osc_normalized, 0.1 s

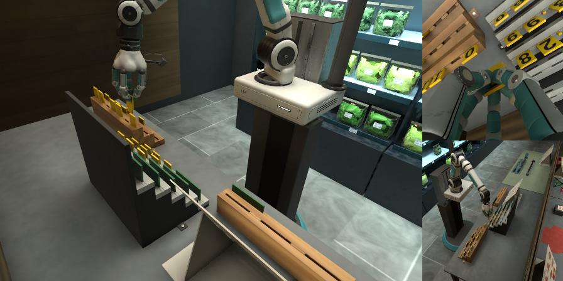R 548 -213 253, 12 0 -99, 99 -1 12, 12, tips 0 -11 146, 10 -3 148, 8 14 147, -8 14 147, -9 -3 149. Base. Camera 925 573 627, -58 -61 -55, -74 68 3

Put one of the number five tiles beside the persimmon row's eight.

[0.105, 0.100, 0.007, -0.008, 0.014, -0.001, 1.00, 0.000, 0.000, 0.000, 0.000, 0.000, 0.000, 0.000, 0.000, 0.000, 0.000, 0.000, 0.000, 0.000, 0.000, 0.000, 0.000, 0.000, 0.000]
